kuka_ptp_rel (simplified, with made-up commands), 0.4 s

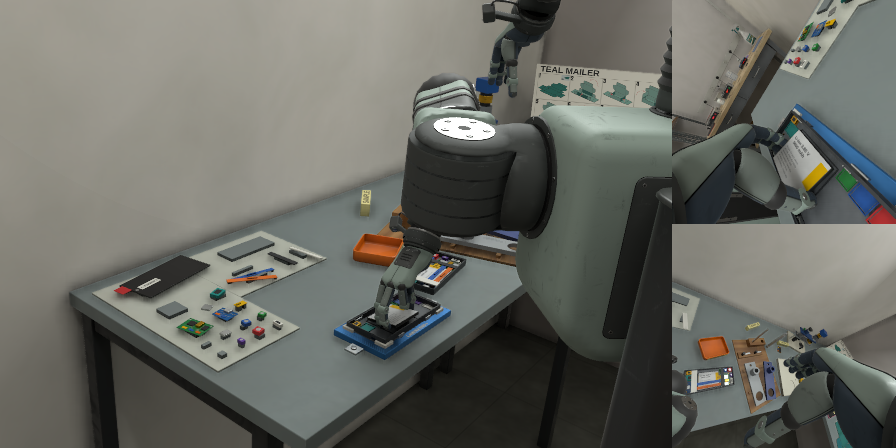R joints 142 -3 57 75 61 -23 -11, 562 11 403, 0 0 -100, 100 0 0, 81, tips 13 -10 103, 18 89 104, 3 90 105, -11 90 102. L joints 96 -9 23 63 68 -54 101, 450 177 31, -8 -7 -99, 71 -71 0, 63, tips 13 -2 105, 20 -77 106, 5 -78 105, -8 -36 47. Torso joints 822. Base. Camera -569 402 618, 92 -10 -38, -9 -99 5

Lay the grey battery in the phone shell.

L: PTP_REL {A1 -0.44, A2 -0.05, A3 -0.31, A4 -0.48, A5 -0.20, A6 -0.02, A7 -0.09}
L: GRIP(48.3)
